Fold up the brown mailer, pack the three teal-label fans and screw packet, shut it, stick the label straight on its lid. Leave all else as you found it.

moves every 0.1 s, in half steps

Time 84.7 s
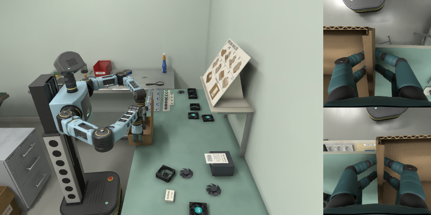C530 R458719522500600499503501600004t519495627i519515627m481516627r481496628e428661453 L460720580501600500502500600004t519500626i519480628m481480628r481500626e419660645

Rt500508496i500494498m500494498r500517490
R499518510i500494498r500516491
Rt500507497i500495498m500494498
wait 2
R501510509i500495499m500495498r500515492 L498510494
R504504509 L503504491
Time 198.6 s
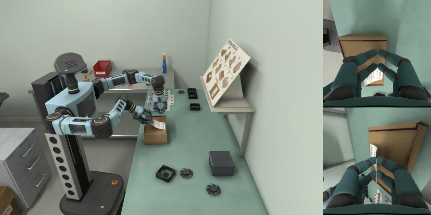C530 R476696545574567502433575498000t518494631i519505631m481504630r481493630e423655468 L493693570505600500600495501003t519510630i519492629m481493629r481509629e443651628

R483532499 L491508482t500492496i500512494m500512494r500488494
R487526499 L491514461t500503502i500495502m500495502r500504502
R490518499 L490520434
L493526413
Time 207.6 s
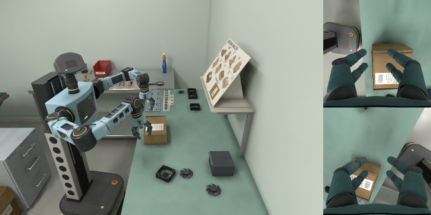C530 R470691503520598506406521473043t518470631i519530631m481530631r481470631e409651443 L469691584506600499600494501045t519530631i519469631m481469631r481530631e431653647

L486478598
L490486562
hold
hold
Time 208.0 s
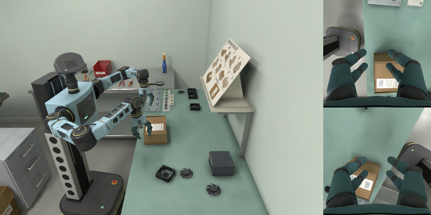C530 R470691503520598506406521473043t518470631i519530631m481530631r481470631e409651443 L468689594506600500600494501045t519530631i519469631m481470631r481530631e424654655

hold
hold
hold
hold
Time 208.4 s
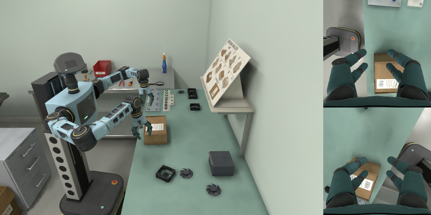C530 R470691503520598506406521473043t518470631i519530631m481530631r481470631e409651443 L468689594505600500600495501045t519530631i519469631m481470631r481530631e424654655

hold
R497498499
hold
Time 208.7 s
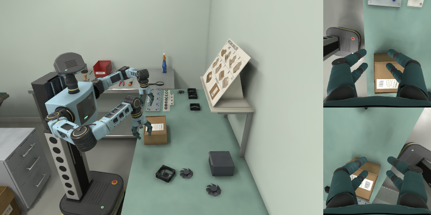C530 R470691503520598506406521473043t518470631i519530631m481530631r481470631e409651443 L468689594505600500600495501045t519530631i519469631m481470631r481530631e424654655

hold
hold
hold
hold
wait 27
done
